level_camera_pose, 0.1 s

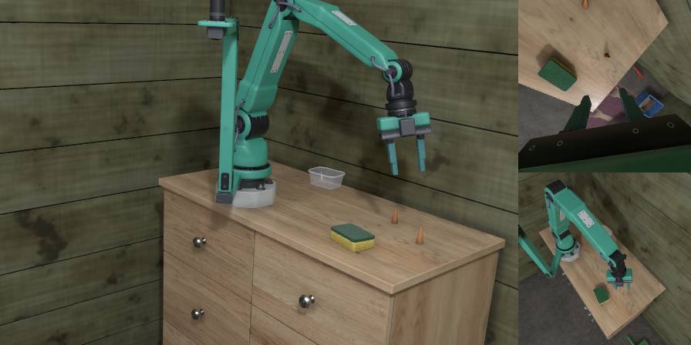R 356 360 1374, 18 97 -16, 98 -18 3, 51. Camera 553, 1 27 96, 100 -5 0
R589590593518597484598482503051

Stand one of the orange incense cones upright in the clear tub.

R592595596518597485596485523047
